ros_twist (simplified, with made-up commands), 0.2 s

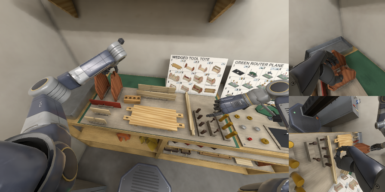R 477 -349 155, 48 10 -87, -47 87 -16, 0, tips 33 78 94, 29 110 121, 5 40 64, -10 37 59, -22 38 54. L 628 307 250, 41 0 -91, -11 -99 -5, 40, tips 15 -19 124, 21 -75 125, 4 -74 125, -12 -75 122, -28 -77 109. Base. Head 9 49. Camera 111 11 623, 65 10 -75, 15 -99 0

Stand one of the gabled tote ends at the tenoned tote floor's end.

right_twist: {linear: {x: 0.000, y: 0.000, z: 0.000}, angular: {x: 0.00, y: 0.00, z: 0.00}}
right_gripper: {position: 0.000}
right_thumb: {thumb_x: 0.000, thumb_y: 0.000, thumb_z: 0.000}
right_index: {index_x: 0.000, index_y: 0.000, index_z: 0.000}
right_middle: {middle_x: 0.000, middle_y: 0.000, middle_z: 0.000}
right_ring: {ring_x: 0.000, ring_y: 0.000, ring_z: 0.000}
right_little: {little_x: 0.000, little_y: 0.000, little_z: 0.000}
left_twist: {linear: {x: 0.000, y: 0.001, z: -0.103}, angular: {x: 0.00, y: 0.00, z: 0.00}}
left_gripper: {position: 0.040}
left_thumb: {thumb_x: 0.000, thumb_y: 0.000, thumb_z: 0.000}
left_index: {index_x: 0.000, index_y: 0.000, index_z: 0.000}
left_middle: {middle_x: 0.000, middle_y: 0.000, middle_z: 0.000}
left_ring: {ring_x: 0.000, ring_y: 0.000, ring_z: 0.000}
left_little: {little_x: 0.000, little_y: 0.000, little_z: 0.000}
cmd_vel: {linear: {x: 0.000, y: 0.000}, angular: {z: 0.00}}
head: {pan: 0.00, tilt: 0.00}
